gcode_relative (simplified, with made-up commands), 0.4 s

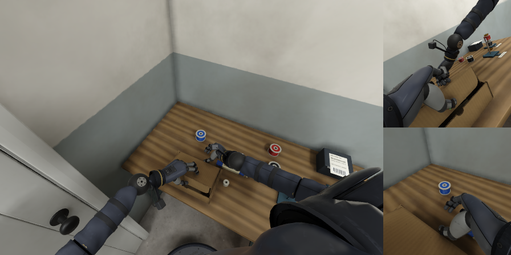R 492 -279 58, 30 51 -81, 80 -60 -8, 43, tips 15 19 124, 24 76 125, 6 76 125, -10 40 66, -21 39 60. L 399 -151 120, -6 -52 -85, -24 84 -49, 44, tips 17 -17 125, 24 -76 125, 6 -76 125, -10 -41 66, -22 -39 59. Base. Head -24 50. Camera 121 -31 803, 59 -26 -77, -41 -91 0

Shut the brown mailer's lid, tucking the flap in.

T1 G91 G1 X0.0 Y0.0 Z0.0 A0.0 B0.0 C0.0 S48.7
T1 M100 (thumb) 0.4 -1.0 0.9
T2 G91 G1 X-4.4 Y5.7 Z-13.9 A-5.6 B-4.3 C0.1 S28.3
T2 M100 (thumb) -1.4 -1.2 -0.7
T2 M100 (ring) 0.0 0.9 1.0
